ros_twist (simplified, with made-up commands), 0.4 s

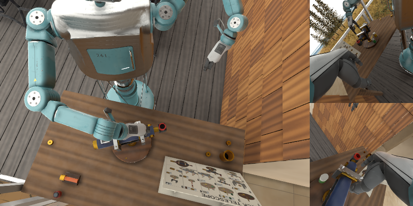R 463 89 257, -2 1 -100, 1 100 1, 50, tips 15 3 124, 15 92 125, 6 44 74. L 171 460 305, 0 0 -100, -77 64 0, 33, tips 15 -14 124, 15 -80 125, 6 -44 74. Base. Camera 640 125 1122, -34 6 -94, 10 99 2

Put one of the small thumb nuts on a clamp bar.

right_twist: {linear: {x: 0.065, y: -0.084, z: 0.042}, angular: {x: 0.00, y: 0.00, z: -0.60}}
right_gripper: {position: 0.030}
right_thumb: {thumb_x: 0.000, thumb_y: 0.023, thumb_z: 0.000}
right_index: {index_x: 0.000, index_y: -0.025, index_z: 0.001}
right_middle: {middle_x: 0.000, middle_y: 0.000, middle_z: 0.000}
left_twist: {linear: {x: 0.000, y: 0.000, z: 0.000}, angular: {x: 0.00, y: 0.00, z: 0.00}}
left_gripper: {position: 0.033}
left_thumb: {thumb_x: 0.000, thumb_y: 0.000, thumb_z: 0.000}
left_index: {index_x: 0.000, index_y: 0.000, index_z: 0.000}
left_middle: {middle_x: 0.000, middle_y: 0.000, middle_z: 0.000}
cmd_vel: {linear: {x: 0.000, y: 0.000}, angular: {z: 0.000}}
